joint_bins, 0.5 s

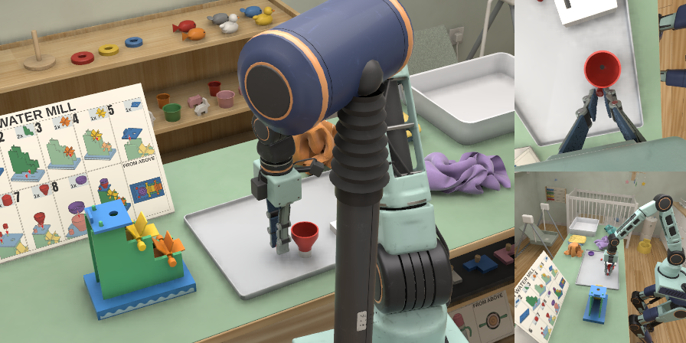R joints 6 26 19 117 -14 39 -78, 450 74 46, 1 -1 -100, -98 -18 -1, 16. Torso joints 274. Base. Camera -823 464 1070, 81 -22 -54, -29 -96 -3

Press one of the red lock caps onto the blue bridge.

131 119 132 125 133 140 123 0 128 128 128 128
